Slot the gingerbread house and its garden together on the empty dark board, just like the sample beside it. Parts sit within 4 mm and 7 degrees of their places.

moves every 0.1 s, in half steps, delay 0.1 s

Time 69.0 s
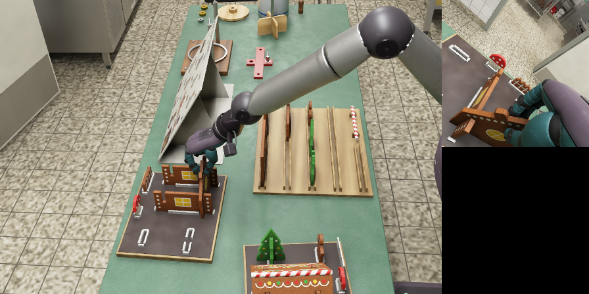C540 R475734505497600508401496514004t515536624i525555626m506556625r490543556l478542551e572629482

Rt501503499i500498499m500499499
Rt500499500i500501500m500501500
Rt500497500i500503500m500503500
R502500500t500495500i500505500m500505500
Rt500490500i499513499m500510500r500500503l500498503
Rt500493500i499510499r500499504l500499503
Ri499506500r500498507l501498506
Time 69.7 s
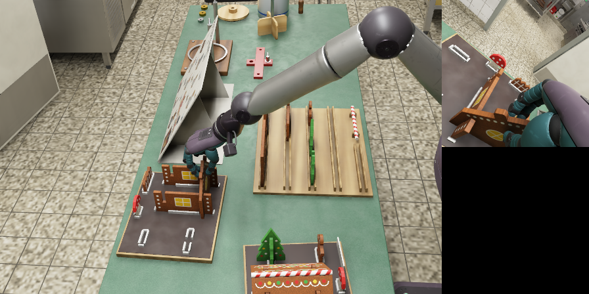C540 R475734505498600508401496514016t515530624i524561626m506561625r490543556l478542551e572629482

Rr500499504l501499503
Rt501500500r500500504
R504494502r500500502l500500502
R504474500r500500502
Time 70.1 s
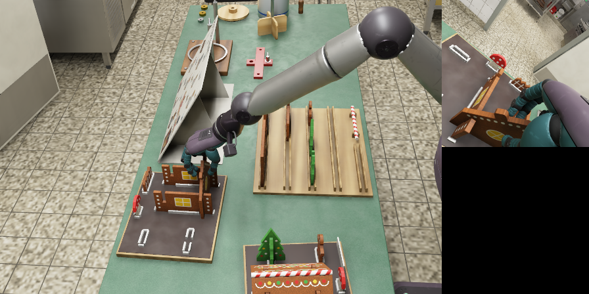C540 R475734505497600508401496514026t515526624i523567626m506567625r490541563l478540556e572629482

R504448500r500500502
R512414499l500500502e535464484
R524394506498498500500r500499501e551450491
R554402526496496498500r500499501l501500501e565440520
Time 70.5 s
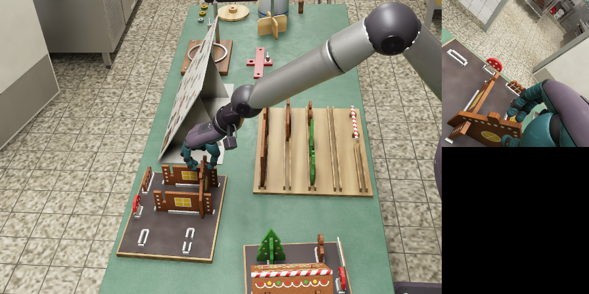C540 R476727505497600508401496514026t515526624i523567626m506567625r490541565l478540558e575626481

R580428551494492496500
R595462578494492494500
R597484594
R591498604496496498500l500499500
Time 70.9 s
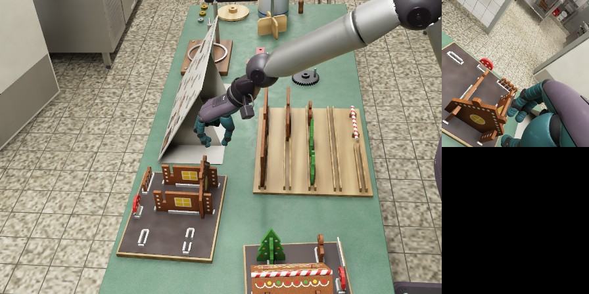C540 R487713512499600506401498511026t515526624i523567626m506567625r490540566l479540559e588615487

R587504608496498498500
R584508613
R580508613
R578510615498500500500
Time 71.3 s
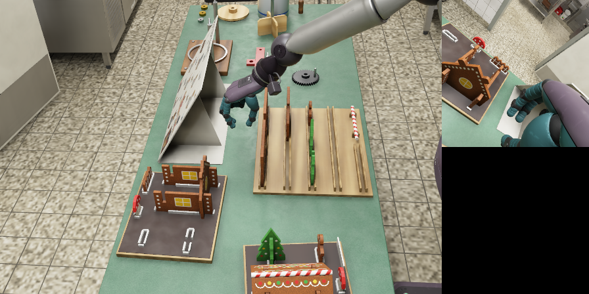C540 R503714530500600503400499509026t515526624i523567626m506567625r490540566l479539559e598611502

R578510615
R576512617496500500500
R576512617
R576512617e532516558
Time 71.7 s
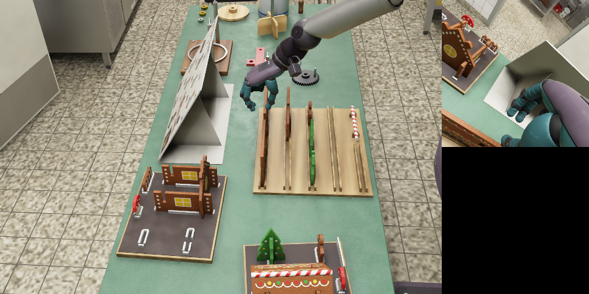C540 R516716550500600502400500509026t515526624i523567626m506567625r490540566l479539559e606612515

R576512615498502500500e530518552
R574512613e528520552
R569512608
R556520584
